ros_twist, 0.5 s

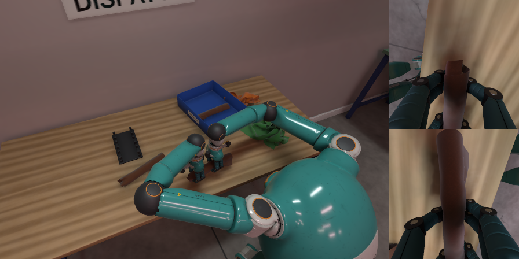R 403 129 55, 0 -1 -100, -100 -1 0, 11, tips 0 -18 146, 12 11 148, -12 10 147. L 402 231 54, -1 0 -100, 100 2 -1, 8, tips 0 16 146, 12 -8 146, -12 -10 147. Base. Camera -77 572 977, 57 -40 -72, -56 -83 1

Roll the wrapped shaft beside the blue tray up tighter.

right_twist: {linear: {x: 0.011, y: 0.001, z: -0.035}, angular: {x: 0.00, y: 0.00, z: -0.02}}
right_gripper: {position: 0.000}
right_thumb: {thumb_x: 0.000, thumb_y: 0.000, thumb_z: 0.000}
right_index: {index_x: 0.000, index_y: 0.000, index_z: 0.000}
right_middle: {middle_x: 0.000, middle_y: 0.000, middle_z: 0.000}
left_twist: {linear: {x: 0.012, y: 0.000, z: -0.034}, angular: {x: 0.00, y: 0.00, z: 0.00}}
left_gripper: {position: 0.005}
left_thumb: {thumb_x: 0.000, thumb_y: 0.000, thumb_z: 0.000}
left_index: {index_x: 0.000, index_y: 0.000, index_z: 0.000}
left_middle: {middle_x: 0.000, middle_y: 0.000, middle_z: 0.000}
cmd_vel: {linear: {x: 0.000, y: 0.000}, angular: {z: 0.000}}
